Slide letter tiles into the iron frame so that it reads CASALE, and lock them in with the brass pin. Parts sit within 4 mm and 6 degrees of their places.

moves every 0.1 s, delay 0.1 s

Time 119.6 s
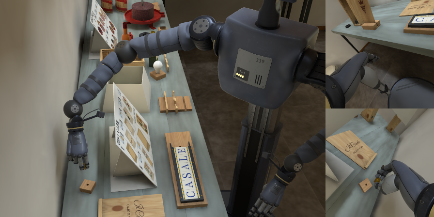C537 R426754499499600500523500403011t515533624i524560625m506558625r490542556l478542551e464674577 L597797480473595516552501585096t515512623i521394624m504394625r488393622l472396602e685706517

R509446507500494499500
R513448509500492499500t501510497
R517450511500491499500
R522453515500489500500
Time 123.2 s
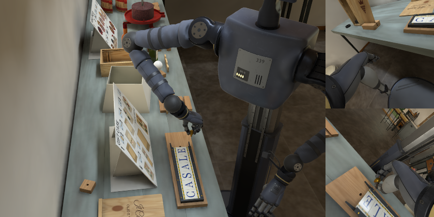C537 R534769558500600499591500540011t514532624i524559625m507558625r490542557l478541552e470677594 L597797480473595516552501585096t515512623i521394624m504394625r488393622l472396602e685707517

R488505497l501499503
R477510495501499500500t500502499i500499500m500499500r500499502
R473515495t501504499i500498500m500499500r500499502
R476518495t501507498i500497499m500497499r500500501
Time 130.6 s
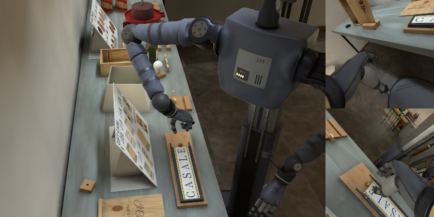C537 R522764555500600500591500541041t515519625i524575626m507574625r490540566l479539560e470670597 L597797480473595516552501585096t515512623i521394624m504394625r488393622l472396602e685707517

done
